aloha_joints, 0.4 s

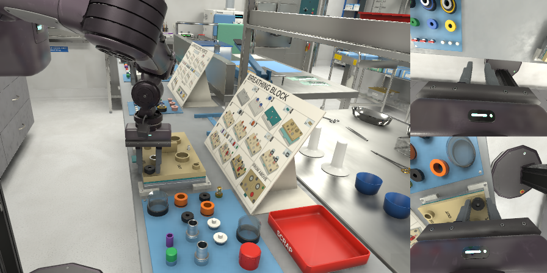R joints 83 39 -109 114 -70 -15 82, 369 -135 916, -1 0 -100, -99 15 1, 34. L joints 117 85 -124 118 -82 -2 -58, 368 389 1021, 0 0 -100, 0 -100 0, 27. Torso joints 834. Base. Camera 297 -837 1321, 27 87 -40, 96 -28 6
[2.046, 1.482, -2.170, 2.054, -1.435, -0.027, -1.011, 0.24, 1.445, 0.686, -1.909, 1.991, -1.220, -0.253, 1.429, 0.31, 0.834, 0.000, 0.000, 0.000]

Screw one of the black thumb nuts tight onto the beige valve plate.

[2.045, 1.482, -2.171, 2.053, -1.433, -0.027, -1.012, 0.24, 1.544, 0.644, -2.029, 2.002, -1.144, -0.216, 0.540, 0.31, 0.834, 0.000, 0.000, 0.000]
